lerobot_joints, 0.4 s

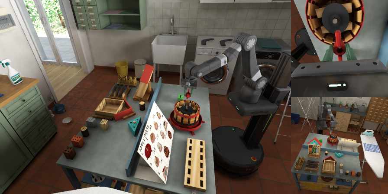R joints -15 41 65 -1 74 -52, 635 86 230, 0 -2 -100, 92 -39 0, 33. Torso joints 467. Base. Camera 1013 1096 979, -4 -81 -59, -100 8 -4
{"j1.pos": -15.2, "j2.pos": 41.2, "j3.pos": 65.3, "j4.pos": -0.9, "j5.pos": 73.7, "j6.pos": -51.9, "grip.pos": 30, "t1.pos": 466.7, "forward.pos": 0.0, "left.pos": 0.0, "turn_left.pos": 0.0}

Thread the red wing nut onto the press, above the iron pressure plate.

{"j1.pos": -20.4, "j2.pos": 46.0, "j3.pos": 60.5, "j4.pos": -0.4, "j5.pos": 73.7, "j6.pos": -48.7, "grip.pos": 21, "t1.pos": 466.8, "forward.pos": 0.1, "left.pos": 0.0, "turn_left.pos": 0.0}
